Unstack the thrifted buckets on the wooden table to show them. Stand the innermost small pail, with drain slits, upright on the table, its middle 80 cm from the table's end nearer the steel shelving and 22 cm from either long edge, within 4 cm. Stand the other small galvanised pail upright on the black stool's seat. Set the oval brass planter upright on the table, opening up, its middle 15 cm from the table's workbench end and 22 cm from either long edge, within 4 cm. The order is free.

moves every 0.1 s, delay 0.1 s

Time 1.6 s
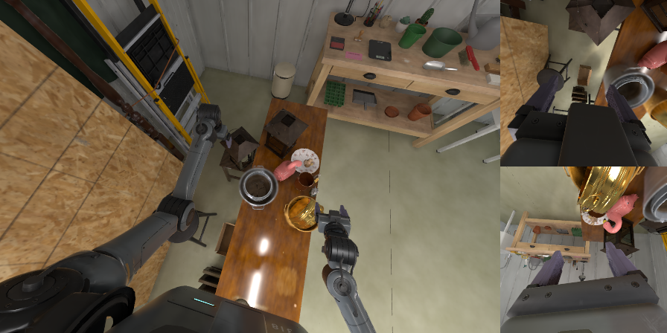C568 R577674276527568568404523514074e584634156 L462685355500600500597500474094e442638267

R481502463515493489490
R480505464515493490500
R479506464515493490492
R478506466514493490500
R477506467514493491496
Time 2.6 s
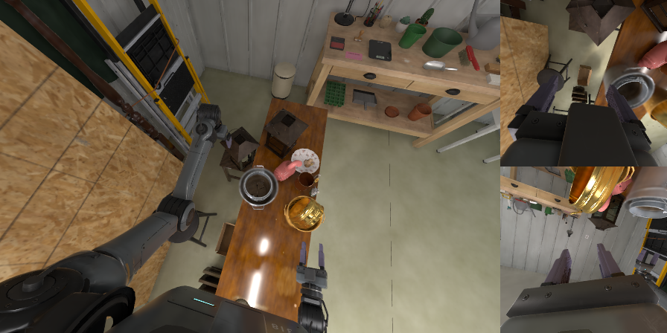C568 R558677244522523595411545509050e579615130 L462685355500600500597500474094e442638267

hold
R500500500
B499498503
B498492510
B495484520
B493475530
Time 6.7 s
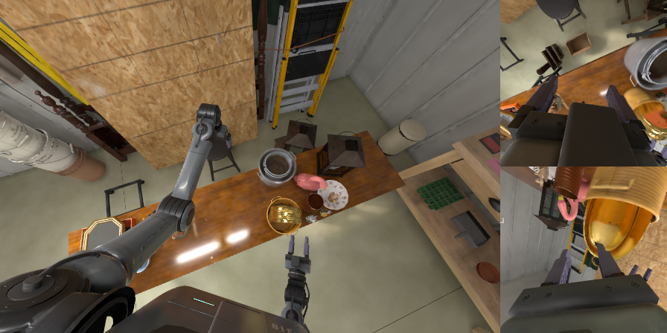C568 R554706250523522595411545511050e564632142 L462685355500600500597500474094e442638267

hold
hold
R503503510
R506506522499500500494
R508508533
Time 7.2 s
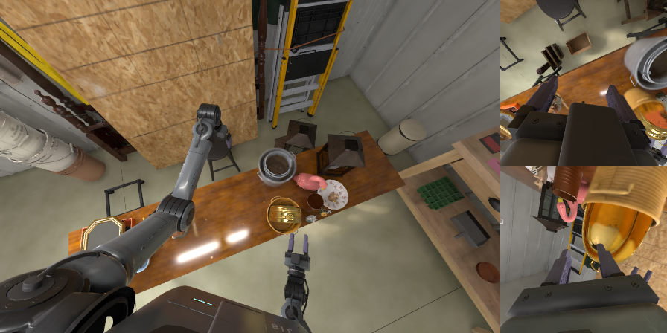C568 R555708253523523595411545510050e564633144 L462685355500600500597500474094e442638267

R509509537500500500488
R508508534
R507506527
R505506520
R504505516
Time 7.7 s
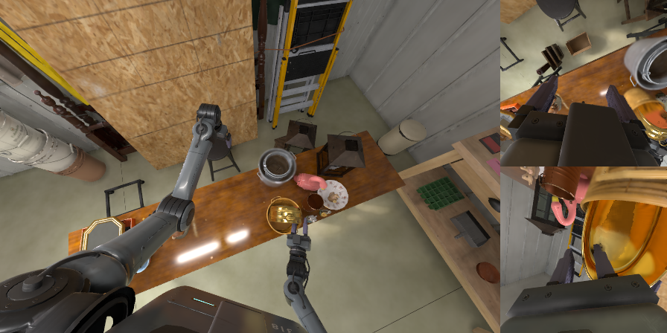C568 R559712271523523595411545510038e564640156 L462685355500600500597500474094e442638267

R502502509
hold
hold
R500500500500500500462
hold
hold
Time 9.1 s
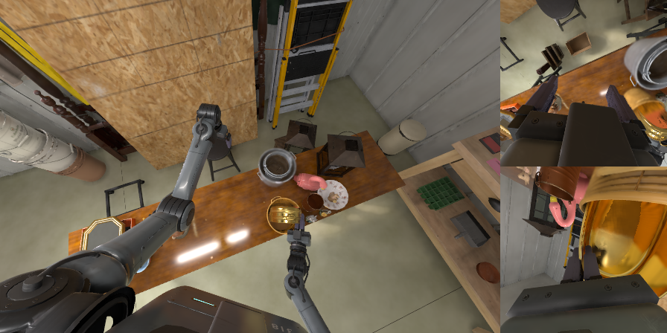C568 R560713274523523595411545510009e563642159 L462685355500600500597500474094e442638267

R499476498
R499467497
R499462496501500500500e516488484
R499455495
R500449495
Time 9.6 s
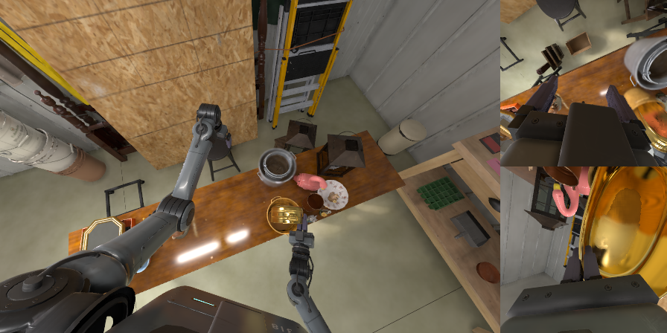C568 R559700272523524594412546510009e569637152 L462685355500600500597500474094e442638267

R499447495
R501447496
R504450500501498498500
R508456506499495496500
R514473515497492492500
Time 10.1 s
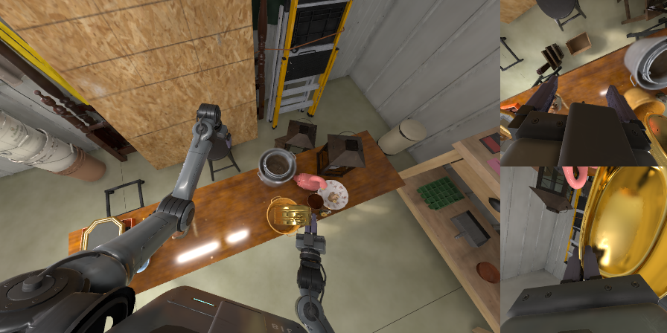C568 R560672270522525594412548508009e578628143 L462685355500600500597500474094e442638267

R519489522496489489500
R522497524495488488500
R522498524495488488500
R522499524494489488500
R522500523494489488500
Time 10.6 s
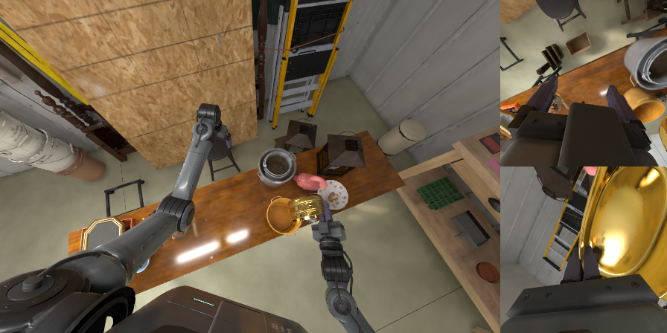C568 R569665280510530595423562488009e598622151 L462685355500600500597500474094e442638267

R523500521494488488500
R523500519494488488500
R524501516494488487500
R524503512494488488500
R525505508494488488500
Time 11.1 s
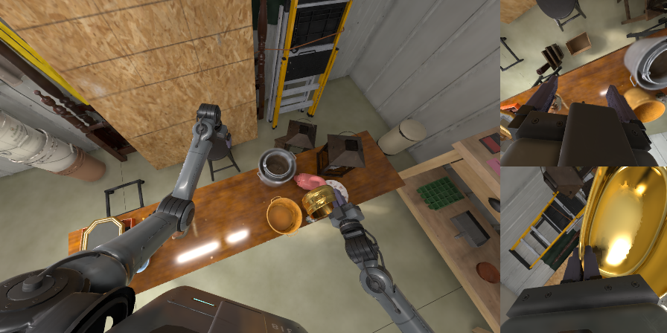C568 R583665292496541591448577463009e616611164 L462685355500600500597500474094e442638267

R525506505494488487500
R525507501494488487500
R526508498494488488500
R527510494494489488500
R528511491494489487500
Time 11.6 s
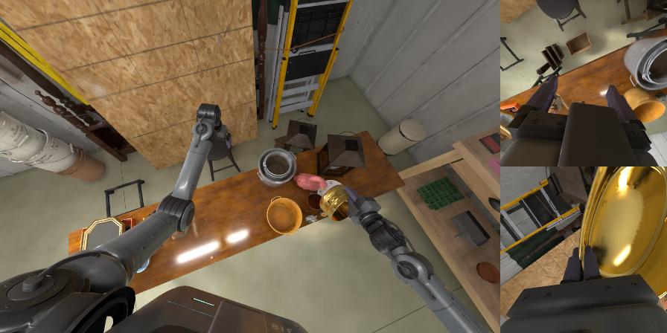C568 R597669294487554583478580445009e626598171 L462685355500600500597500474094e442638267

R528513488493488487500
R529513486493488487500
R529513486494488487500
R529513486494489487500
R529513486493489487500
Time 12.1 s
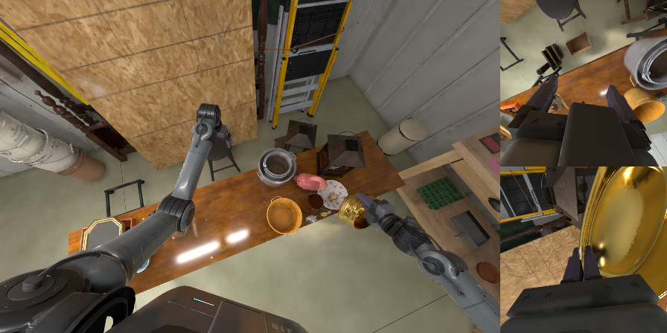C568 R613676288483567573512574434009e631588174 L462685355500600500597500474094e442638267

R529513485493488487500
R529512486493488487500
R530512486493489487500
R529513486494489487500
R530513485494488487500
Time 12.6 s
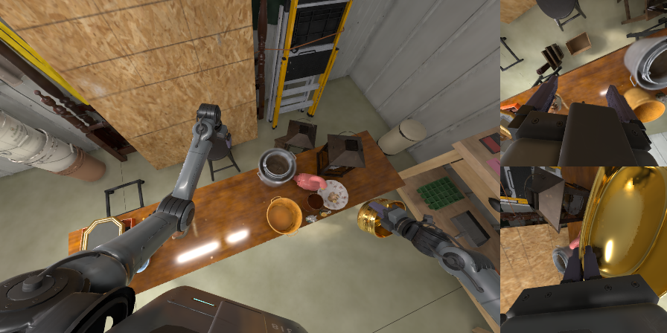C568 R629684280486579560544559432009e632585176 L462685355500600500597500474094e442638267

R530513485493488487500
R531512486493489487500
R531512486493489487500
R530512486494488487500
R530512486494488486500
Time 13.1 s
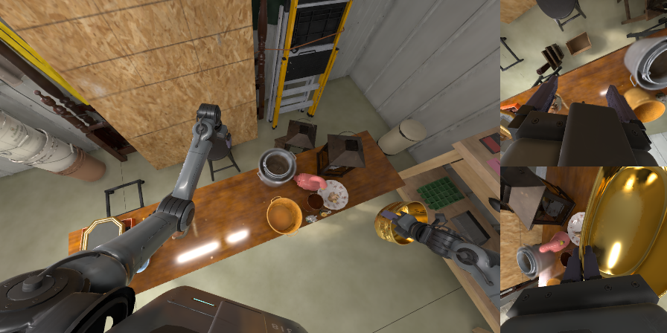C568 R646691272494588547570538440009e632588179 L462685355500600500597500474094e442638267

R531512486493489486500
R532511486493489486500
R531511486494488487500
R530511486494489487500
R528510488494490488500
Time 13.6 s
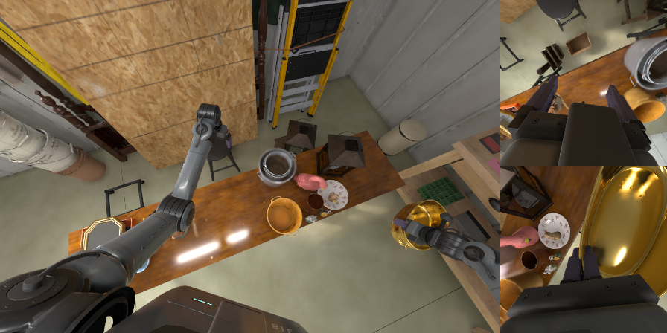C568 R663699264506593537589512456009e631591183 L462685355500600500597500474094e442638267

R522507491495492490500
R515504494497495493500
R508501497499497496500
hold
R501499500500500498500
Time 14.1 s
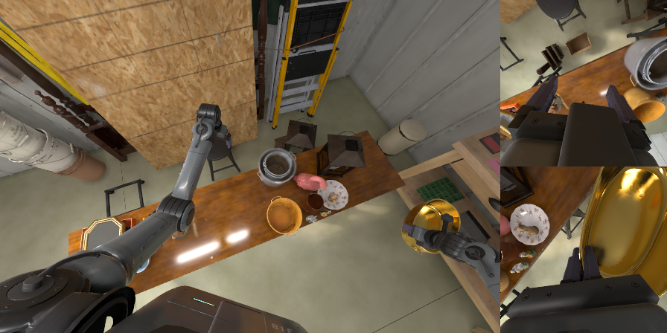C568 R673702259515594531595496468009e631594185 L462685355500600500597500474094e442638267

hold
hold
B500500501
B501494508
B503483522
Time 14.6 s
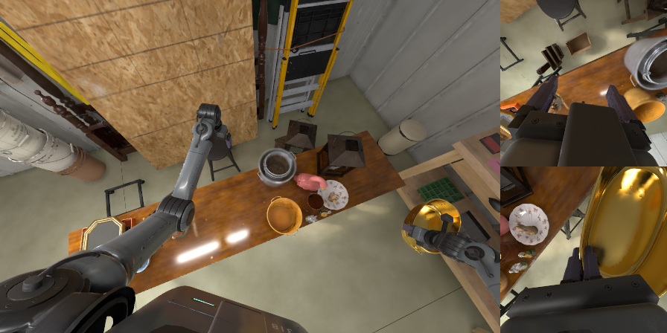C568 R673703259515594531595495468009e631594185 L462685355500600500597500474094e442638267

B506470537
B509460550
B511452560
R501498501500500498500 B512448566
B512446569
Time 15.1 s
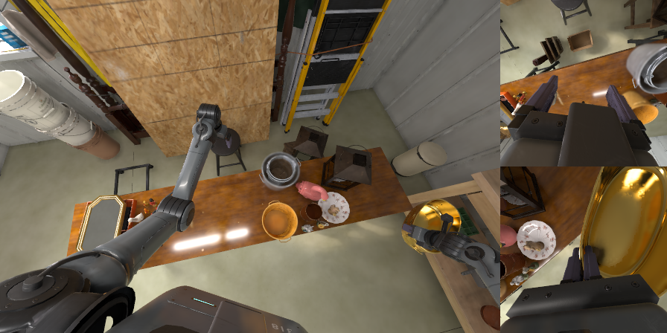C568 R673703259515594531595495468009e627594182 L462685355500600500597500474094e441638269

B512447567
B511451563
B509458554
R499500500 B507468542
B505478528
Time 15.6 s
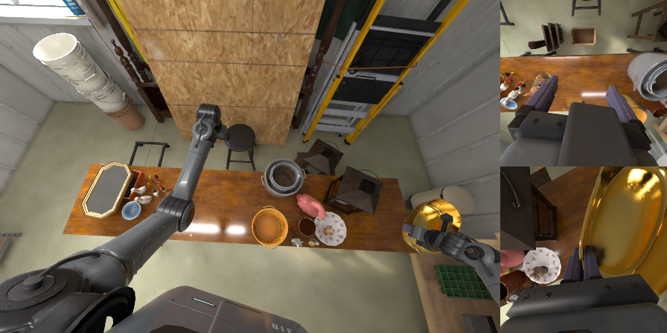C568 R673702259516594531595494468009e629594183 L462685355500600500597500474094e441638268

B502490512
hold
hold
hold
hold
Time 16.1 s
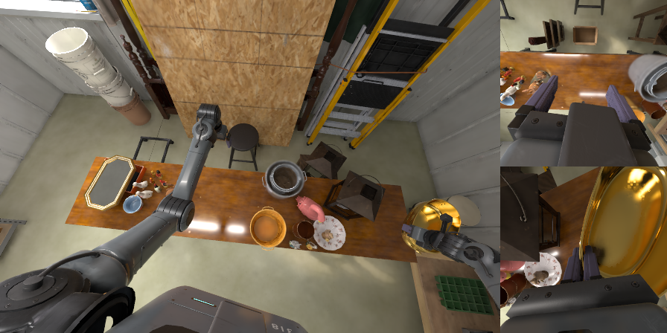C568 R673703259516594531595495468009e631594185 L462685355500600500597500474094e442638267

hold
hold
R500499500
L503498502501500500500
L507494506503500501500
L512490510505500501500
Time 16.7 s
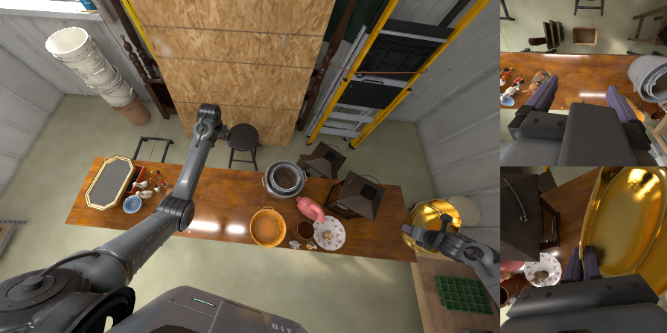C568 R672703259516594531595494468009e631594185 L463684356500600501597501474094e442638267

L517486513508501502500
L523481516510501502500
L529476519512501501500
L536471520515502501500
L543468519516502500500
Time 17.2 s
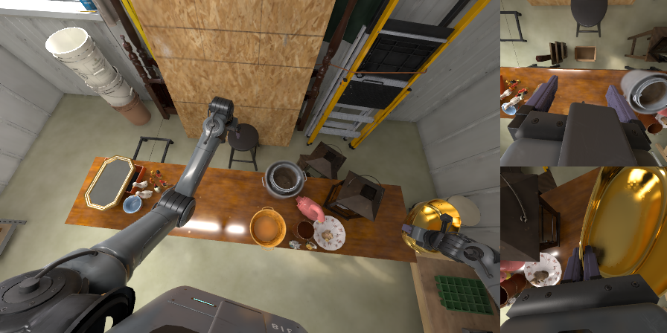C568 R673702259516594531595494468009e631594185 L475673364497598520596509473094e443636271

L549466516517503498500
L556463513519504497500e501491512
L561462506519505496500e499490514
L565463499518507494500e501489513
L571466489517509492500e503489512
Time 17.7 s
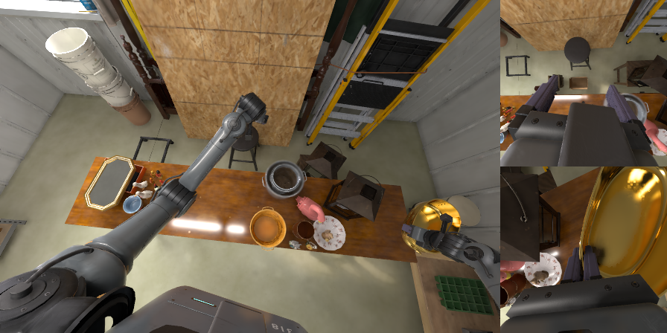C568 R672703259516594531595495468009e631594185 L505653371503585552594514471094e444631278

L574469480516511490500e502488513
L575473471515515490500e502487514
L577477461513519490500e503485515
L579480450511524492500e506481517
L578483442511530495500e510475519
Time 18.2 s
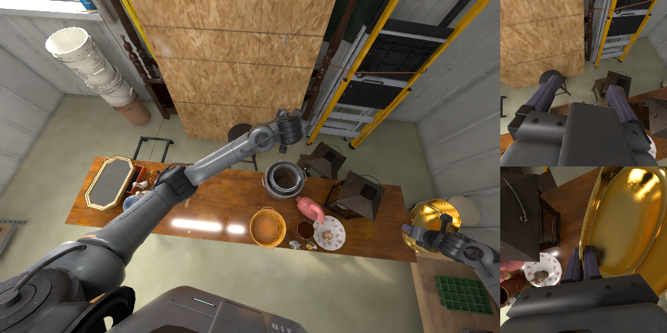C568 R672702259516594531595494468009e631594185 L547638355534564569585510449094e446623286

L573488434511536499500e512470521
L564495427510540505500e515464522
L549505427509541510500e516460521
L530515432508540514500e516458518
L510525443507536518500e515458515
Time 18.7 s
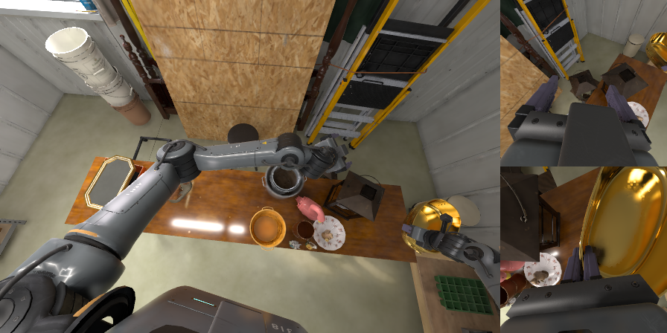C568 R673702259516594531595494468009e631594185 L580635321568557546538525411094e453605297

L493531454506532520500e513458513
L478535468504528522500e513458510
L467534481503523524500e513458507
L459530492503518525500e512462504
L454526502502514524500e510466502
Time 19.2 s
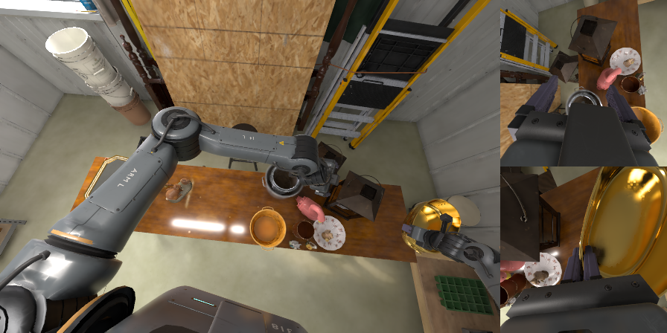C568 R673702259516594531595494468009e631594185 L571654299555582513468535412094e460582304

L452520509502510523500e507469501
L453513514502507521500e506472500
L457508515502504519500e506473498
L462504514502502516500e506477498
L469501513501501513500e504481498
